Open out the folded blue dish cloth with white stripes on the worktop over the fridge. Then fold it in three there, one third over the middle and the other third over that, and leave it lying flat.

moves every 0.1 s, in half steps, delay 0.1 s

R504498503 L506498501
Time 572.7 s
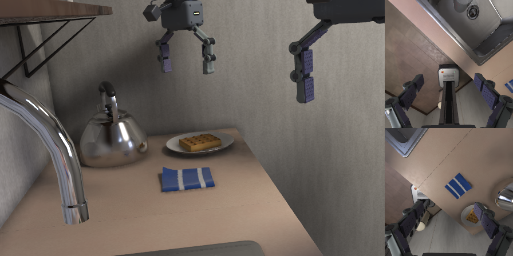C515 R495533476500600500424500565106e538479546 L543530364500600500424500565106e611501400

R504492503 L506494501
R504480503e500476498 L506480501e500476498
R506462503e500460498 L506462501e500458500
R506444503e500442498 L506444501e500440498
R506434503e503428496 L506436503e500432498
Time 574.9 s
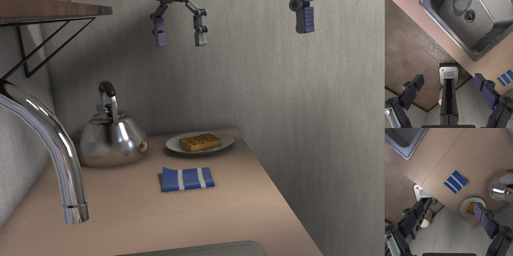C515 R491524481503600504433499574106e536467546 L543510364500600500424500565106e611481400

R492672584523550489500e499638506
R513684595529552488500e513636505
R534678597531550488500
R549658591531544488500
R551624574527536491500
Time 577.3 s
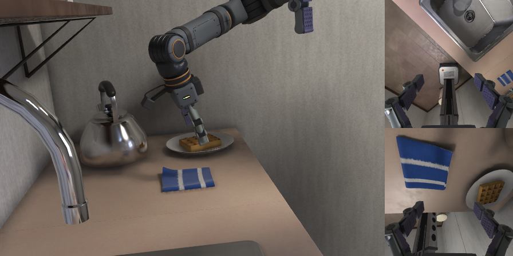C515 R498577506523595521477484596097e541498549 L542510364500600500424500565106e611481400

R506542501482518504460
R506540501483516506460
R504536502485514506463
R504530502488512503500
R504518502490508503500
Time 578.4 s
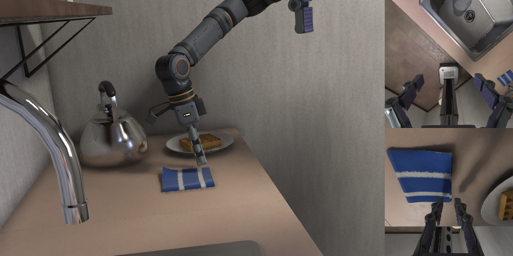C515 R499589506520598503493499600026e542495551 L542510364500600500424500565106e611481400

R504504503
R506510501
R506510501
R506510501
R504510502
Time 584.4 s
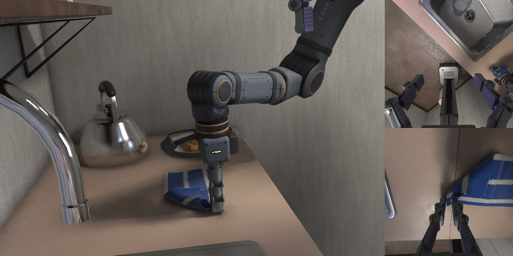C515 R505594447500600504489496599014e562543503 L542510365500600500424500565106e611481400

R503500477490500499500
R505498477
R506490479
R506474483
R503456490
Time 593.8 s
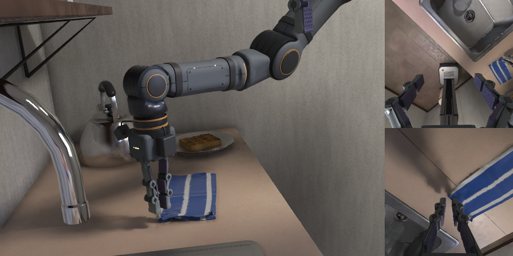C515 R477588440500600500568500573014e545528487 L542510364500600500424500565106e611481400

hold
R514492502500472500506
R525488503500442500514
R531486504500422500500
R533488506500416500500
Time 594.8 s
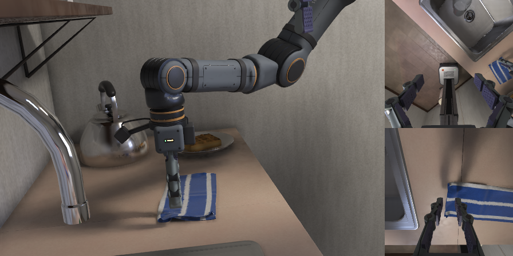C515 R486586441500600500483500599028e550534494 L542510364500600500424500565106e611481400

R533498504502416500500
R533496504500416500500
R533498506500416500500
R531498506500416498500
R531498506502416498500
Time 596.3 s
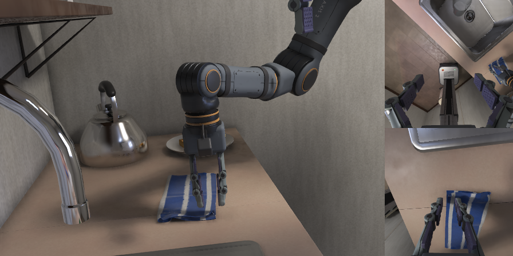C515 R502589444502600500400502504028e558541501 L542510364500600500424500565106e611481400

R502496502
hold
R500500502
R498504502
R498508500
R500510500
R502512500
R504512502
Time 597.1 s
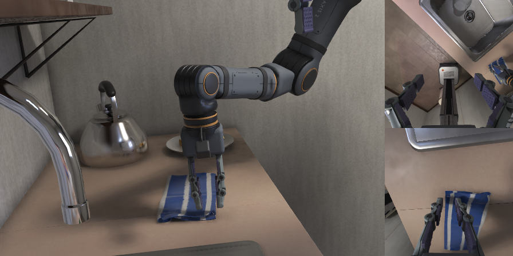C515 R501591444502600500400502505028e558541501 L542510364500600500424500565106e611481400

R504512502
R504512502
R502510500
R502510500
R502510500
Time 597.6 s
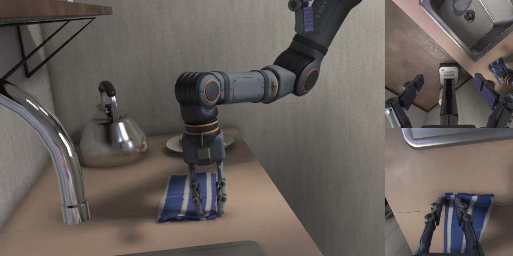C515 R501594444503600500400503505028e559541501 L542510364500600500424500565106e611481400

R502498500
R504496502
hold
hold
hold
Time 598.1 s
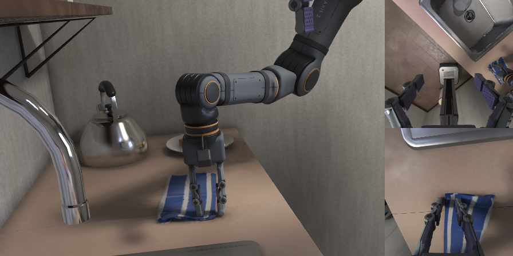C515 R501594444502600500400502504028e559541501 L542510364500600500424500565106e611481400

hold
hold
R502500500
R500500500500500500493
R498500500
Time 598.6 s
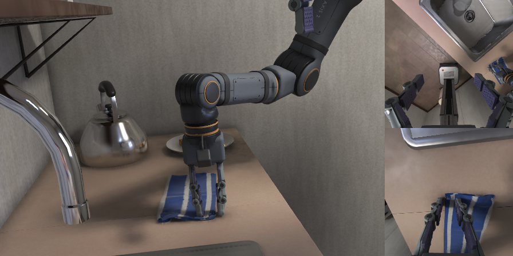C515 R501594444502600500400502504028e559541501 L543510364500600500424500565106e611481400

R496500500500500500486
R494500501
R494500501500500500490
R494498503500500500493
R494498503500500502495
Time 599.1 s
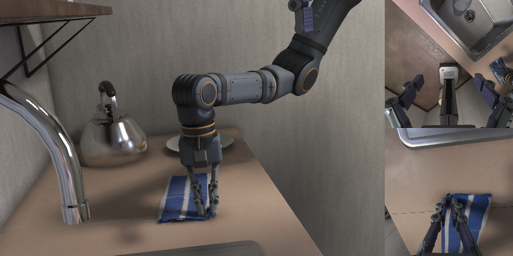C515 R500594444502600500400502504006e558540500 L542510364500600500424500565106e611481400

R494498501
hold
R498498500500500500500
R500496500
R500490500
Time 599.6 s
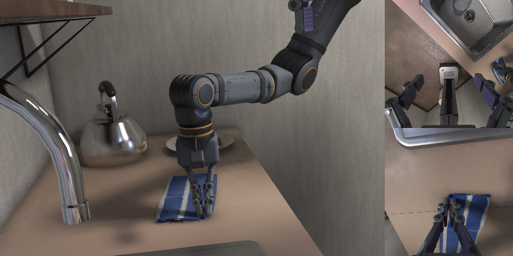C515 R498594444502600500400502504003e557540500 L542510364500600500424500565106e611481400

R500482500
R494472501
R490466501
R492474501
R496484502
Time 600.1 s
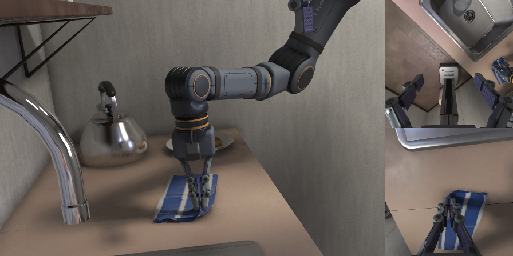C515 R496590444502600500400502504003e555539499 L542510364500600500424500565106e611481400

hold
hold
hold
R510512499
R514526498
R516530500
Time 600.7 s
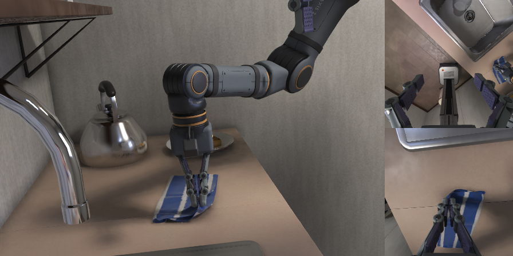C515 R497590444502600500400502504003e556539499 L542510364500600500424500565106e611481400

R512520501500500500511
R510510501
hold
hold
R504498500500500502514
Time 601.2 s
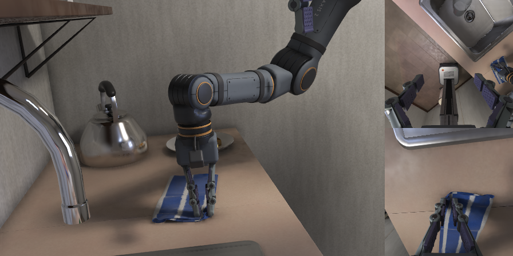C515 R498594444502600500400502504014e557540500 L542510364500600500424500565106e611481400

R508498501
R512498501500500500517
R514500500
R516498500
R516498500
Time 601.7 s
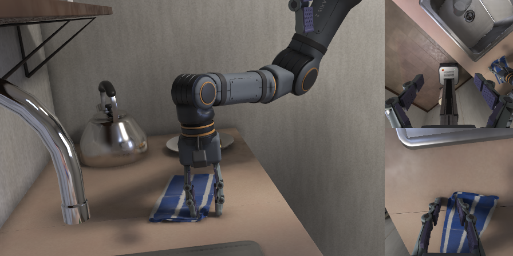C515 R500594444502600500400502504036e558541500 L543510364500600500424500565106e611481400

R518498500
R514496500
R510490501500500500492
R502478500
R496466500
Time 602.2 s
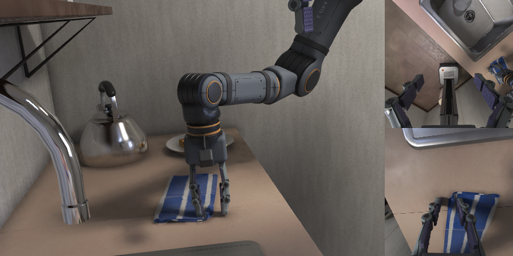C515 R502594444502600500400502504035e559541501 L542510364500600500424500565106e611481400

R494470501
hold
hold
hold
hold
hold
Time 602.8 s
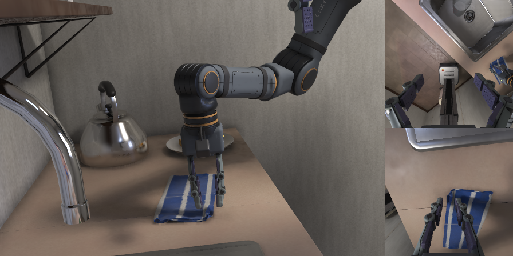C515 R501590444502600500400502504028e558540501 L542510364500600500424500565106e611481400

R504500502
R503502506500502498500
R501506508
R499506510500504498500
R499506510500504498500
R499506512500504496500
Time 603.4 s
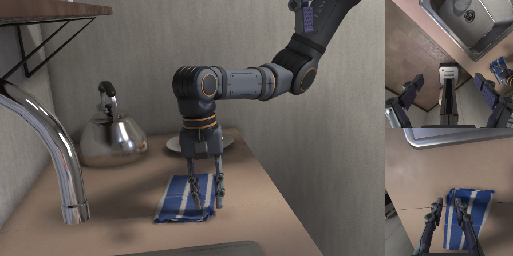C515 R501591445504600500400504506028e557540502 L542510364500600500424500565106e611481400

R499506512500504496500
R501508508
R502510504
R504510502
R504512500
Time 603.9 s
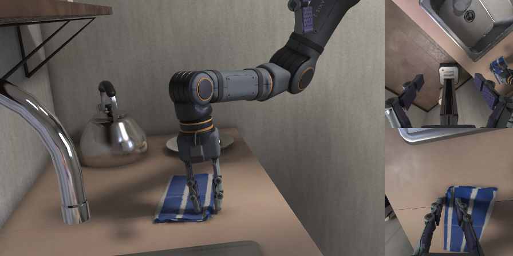C515 R500594447506600500400506508028e557540503 L542510364500600500424500565106e611481400

R504512500
R504498502
hold
R502498500
hold
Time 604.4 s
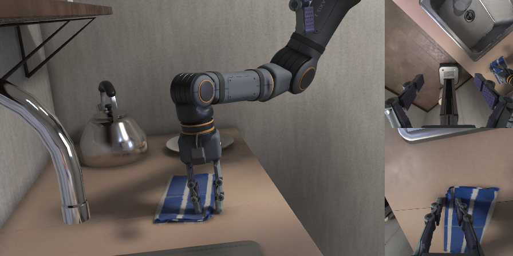C515 R501594447505600500400505508028e557540503 L542510364500600500424500565106e611481400

hold
hold
hold
R500500500500500500493
R498500500
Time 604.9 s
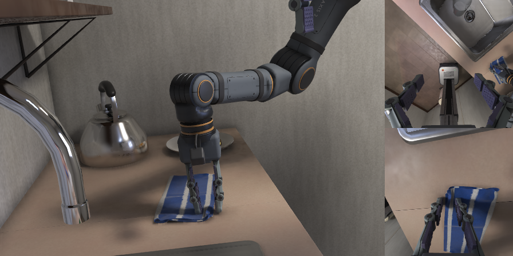C515 R500594447505600500400505508027e557540503 L543510364500600500424500565106e611481400

R496500500500500500486
R496500502
R494498503500500500493
R494498503500500500493
R494498501
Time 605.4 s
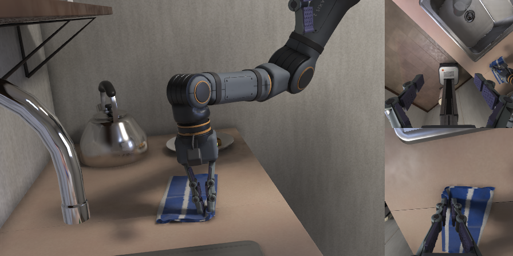C515 R499594447506600500400506508005e556539502 L542510364500600500424500565106e611481400

R494498501
hold
R498496500
hold
R500490502
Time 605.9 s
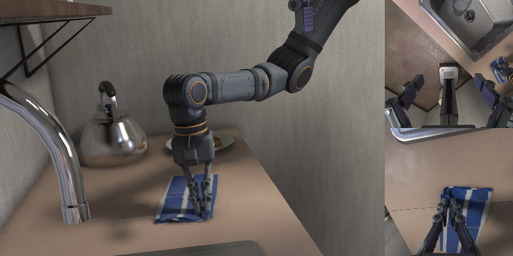C515 R497594447506600500400506508005e555539502 L542510364500600500424500565106e611481400

R498484502
R494472503
R490466501
R492472501
hold
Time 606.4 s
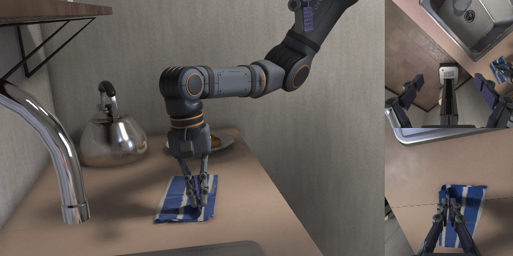C515 R496590447506600500400506508005e553537502 L542510364500600500424500565106e611481400

hold
hold
R488462503501502506500
R470428506499502510500
R451406508499502510500
R439414509501500508500
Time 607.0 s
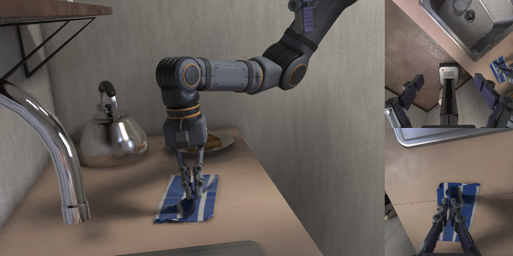C515 R492582448502600500400502509005e550535503 L542510364500600500424500565106e611481400

R423430511497500506500
R411446513493500509500
R403470514487500512500
R401492516484500516500
R401520516482500518500
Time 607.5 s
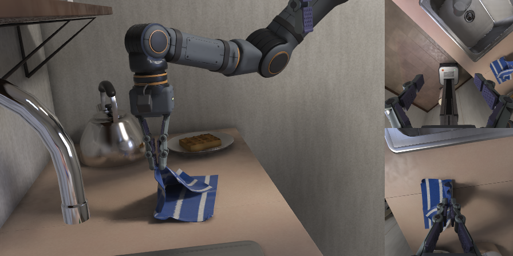C515 R473570450496600495400497509005e540526501 L542510364500600500424500565106e611481400

R407538517482500518500
R421554513482500518500
R437562510484500520500
R453566508488502522500
R466566506492502521500
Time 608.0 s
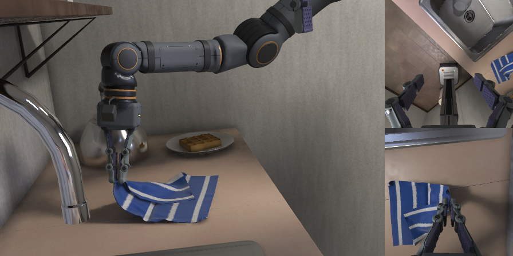C515 R455579453486597483401487510005e537522499 L542510364500600500424500565106e611481400

R476566505496502521500
R482562504498502520509
R488540501500502516500
R492516501503502512500
R496500500507502511500
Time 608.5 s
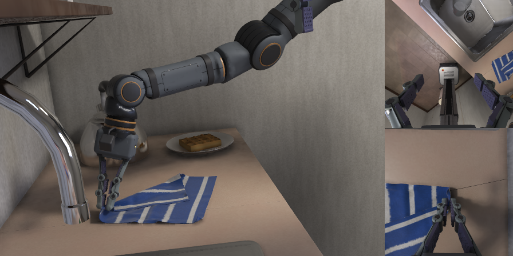C515 R448593453472594480404474512011e538523497 L542510364500600500424500565106e611481400

R498496500510502513500
R496498500512502517500
R492498501514504516500
R488498501512504515500
R488496499507502511500
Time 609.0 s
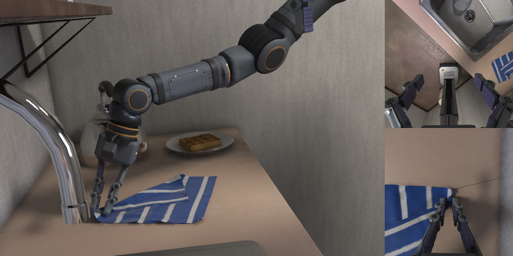C515 R446593454462592488408463511014e540525495 L542510364500600500424500565106e611481400

R488494501
R488488501
R492470503
R496454502
R500458502
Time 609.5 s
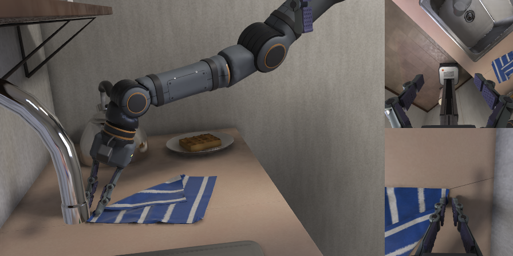C515 R443590453458590491409459511014e539524495 L542510364500600500424500565106e611481400

hold
R504492502
hold
hold
R558488509494522483514
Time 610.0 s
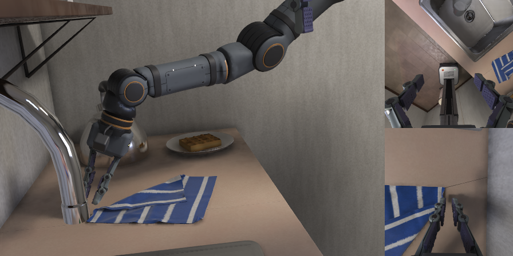C515 R442587454458590491409459511014e539524495 L542510364500600500424500565106e611481400

R611478519488542463500
R654478526486558451500
R663486529488562449500
R658500527492560453500
R644510525497554458500
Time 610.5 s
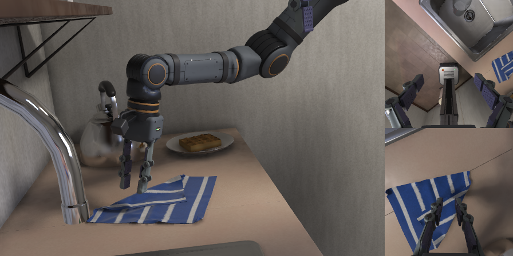C515 R471584458484598493413489548028e545531511 L543510365500600500424500565106e611481400

R617522518502542468500
R590530513507528475500
R559526509508516483500
R537518506
hold
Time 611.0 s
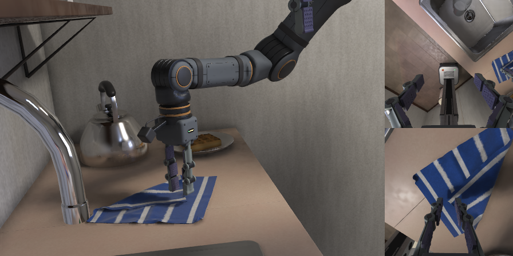C515 R489589461500600499424501565028e550534516 L542510364500600500424500565106e611481400

hold
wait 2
R504496500
R504498500
R504502500
R504506502
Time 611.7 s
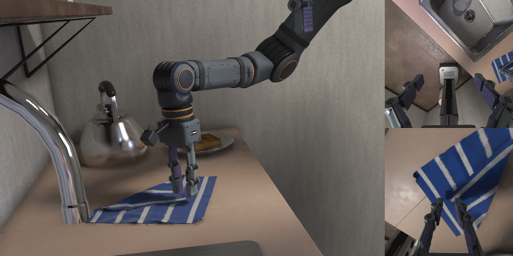C515 R489590461500600499424501566028e551534516 L542510364500600500424500565106e611481400

R504510502
R502512502
R502512500
R502510500
R504510500
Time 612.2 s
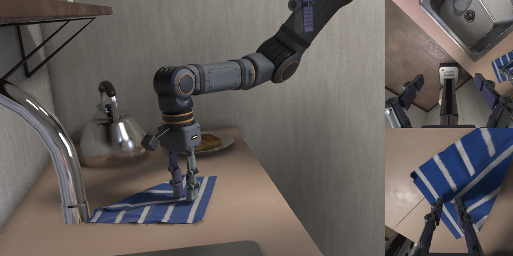C515 R489593461501600499424501565028e551535515 L542510364500600500424500565106e611481400

R504510500
R504512502
R502512502
R502496502
hold
